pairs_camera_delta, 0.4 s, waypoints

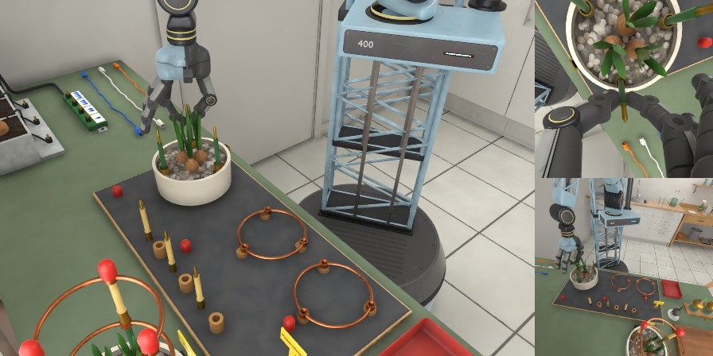R -183 -141 1033, -4 81 59, -98 8 -18, 3, tips 0 -16 175, 30 94 177, 0 11 178, -30 95 177. Camera 684, -1 -78 -62

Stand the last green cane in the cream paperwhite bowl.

position x=+0 y=+1 z=+1 rotation rx=+0.0 ry=-0.1 rz=+0.0 grip=+1 thumb thumb_x=+0 thumb_y=-1 thumb_z=+0 index index_x=+0 index_y=+0 index_z=+0 middle middle_x=+0 middle_y=+1 middle_z=+0 ring ring_x=+0 ring_y=+0 ring_z=+0
